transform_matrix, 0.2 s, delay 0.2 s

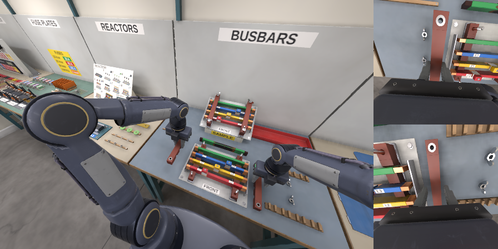R 388 -187 38, 0 0 -100, -1 -100 0, 42. L 389 215 111, 0 0 -100, -1 -100 0, 26. Base. Camera 48 32 617, 67 28 -69, 39 -92 0
right matrix: 1.000 -0.008 0.001 0.388 -0.008 -1.000 0.002 -0.187 0.001 -0.002 -1.000 0.038; gripper: 0.042
left matrix: 1.000 -0.008 -0.002 0.389 -0.008 -1.000 0.002 0.215 -0.002 -0.001 -1.000 0.111; gripper: 0.026
base: 0.000 0.000 0.000

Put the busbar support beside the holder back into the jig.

right matrix: 1.000 -0.008 0.000 0.388 -0.008 -1.000 0.002 -0.187 0.000 -0.002 -1.000 0.015
left matrix: 1.000 -0.008 -0.002 0.389 -0.008 -1.000 0.001 0.215 -0.002 -0.001 -1.000 0.111; gripper: 0.000
